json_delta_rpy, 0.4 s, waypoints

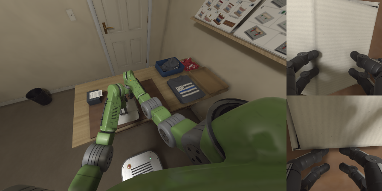R 629 -55 861, 0 17 -99, -1 99 17, 18, tips 19 -17 147, 18 17 146, -18 17 147, -18 -17 146. L 490 7 935, 13 0 -99, 99 -1 13, 58, tips 18 37 147, 18 -37 146, -18 -37 147, -18 37 146. Base. Camera 103 -24 1588, 56 -19 -81, -33 -94 0

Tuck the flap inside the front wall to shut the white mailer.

{"right": {"position": {"x": 0.5, "y": -0.1, "z": -0.4}, "grip": 0.15, "thumb": {"thumb_x": -0.4, "thumb_y": 0.7, "thumb_z": 0.0}, "middle": {"middle_x": 0.0, "middle_y": -0.2, "middle_z": -0.4}, "ring": {"ring_x": 0.0, "ring_y": 0.7, "ring_z": -0.1}}, "left": {"position": {"x": -13.3, "y": 2.7, "z": 28.2}, "rotation": {"roll": 0.0, "pitch": -5.9, "yaw": -1.5}, "grip": 0.37, "thumb": {"thumb_x": 0.0, "thumb_y": -5.0, "thumb_z": 0.0}, "index": {"index_x": 0.0, "index_y": 5.0, "index_z": 0.0}, "middle": {"middle_x": 0.0, "middle_y": 0.4, "middle_z": 0.0}, "ring": {"ring_x": 0.0, "ring_y": -5.0, "ring_z": 0.0}}, "base": {"forward": 0.1, "left": 0.1, "turn_left": 0.0}}
